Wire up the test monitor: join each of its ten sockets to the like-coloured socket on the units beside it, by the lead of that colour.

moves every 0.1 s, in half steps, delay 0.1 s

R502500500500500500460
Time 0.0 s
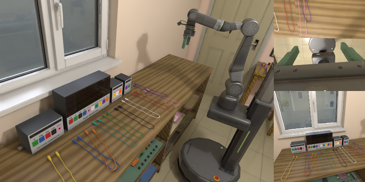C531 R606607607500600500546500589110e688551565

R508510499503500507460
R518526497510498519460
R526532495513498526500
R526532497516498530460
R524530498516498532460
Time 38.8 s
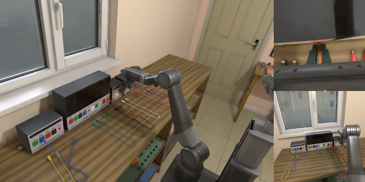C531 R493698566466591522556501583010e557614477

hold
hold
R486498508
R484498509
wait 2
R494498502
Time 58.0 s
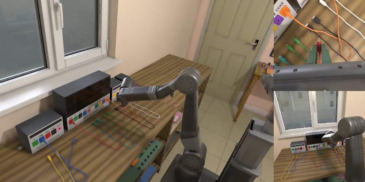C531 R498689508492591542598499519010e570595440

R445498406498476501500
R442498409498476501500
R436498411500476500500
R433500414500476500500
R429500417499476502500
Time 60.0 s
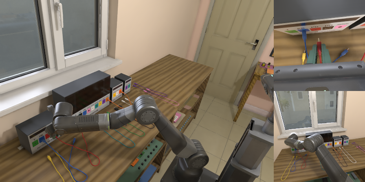C531 R412694431466591523556500583010e525623415

R481526512
hold
hold
hold
hold
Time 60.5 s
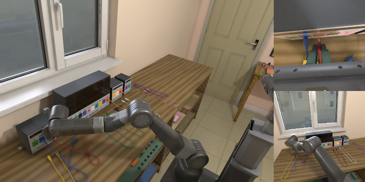C531 R408698433466591524556500583010e519629415

hold
R503498503
hold
hold
R504498501
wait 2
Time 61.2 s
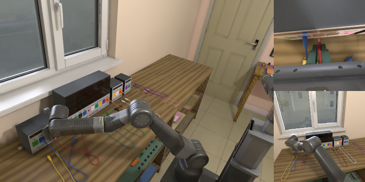C531 R409699433466591524556500583010e519629415

R497496503
R493496506
R490498509
R491496511
R494496508
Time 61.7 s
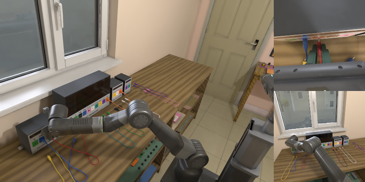C531 R407698434466591524556500583010e518630416

R497498505
R501498502501500502500
hold
hold
R493498506
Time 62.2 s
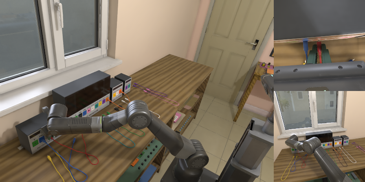C531 R406698435466591523556500583010e517631416

R490498509
R490498509
hold
R497498505
hold
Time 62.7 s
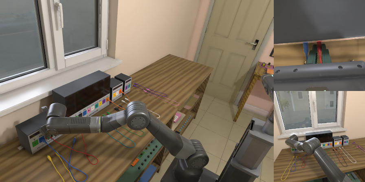C531 R405698436466591523556500583010e516633416

hold
R501498502
R504498501
R506498498
hold
hold
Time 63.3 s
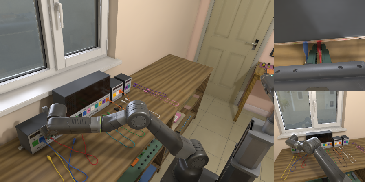C531 R405698436465591524556500583010e517632416

R504498501500500500511
hold
hold
hold
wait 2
R510486499
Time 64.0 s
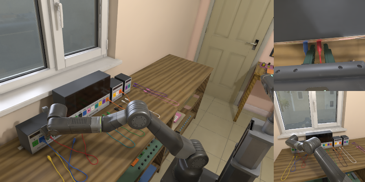C531 R405698436465591524556500583021e517631416

R526468496500502500500
R539460497500510500503
R542470500500522500500
R539484505500530500500
R536494508500534500500
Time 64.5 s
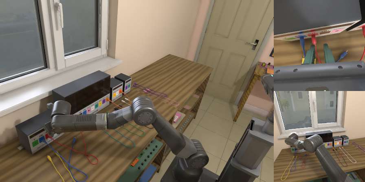C531 R413692435468591527565500576025e522625416

R534498509500534500500
R532502509500534500500
R532504509500534500500
R530504510500534500500
R530504510500532500500
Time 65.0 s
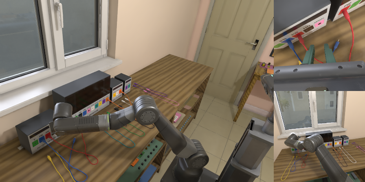C531 R421692438478591536586500552024e525623415

R531504512500532500500
R531502512500534500500
R533504511500534500500
R535506513500532500500
R539504513500532500500
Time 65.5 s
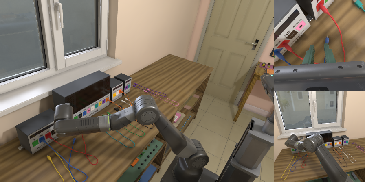C531 R429694440490591541597500523024e525623414

R533502511500526500500
R518500505
R507500502
hold
hold
R502514491500502500500
